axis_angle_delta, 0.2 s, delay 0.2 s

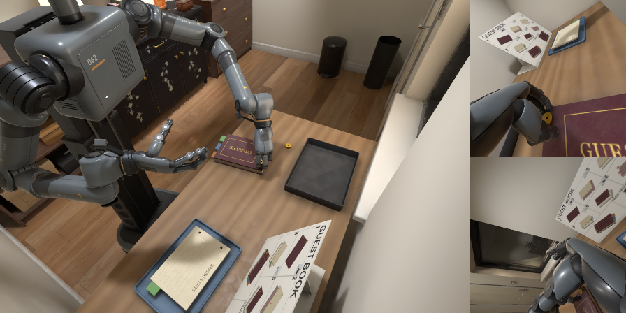R 429 -171 364, 41 89 21, 87 -31 -38, 96, tips 17 -13 122, 29 106 123, 6 107 125, -18 107 121. L 569 78 48, -1 2 -100, -37 93 2, 32, tips 17 -23 124, 26 -71 124, 6 -71 125, -13 -40 67. Camera 712 -590 812, -23 64 -73, 95 29 -5

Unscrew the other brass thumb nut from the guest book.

right position: 0.0 0.0 0.0
left position: 0.4 0.0 0.1; rotation: 0.00 -0.01 -1.00 43.6; gripper: 3.2; thumb: 0.0 0.0 0.0; index: 0.0 0.0 0.0; middle: 0.0 0.0 0.0; ring: 0.0 0.0 -0.1
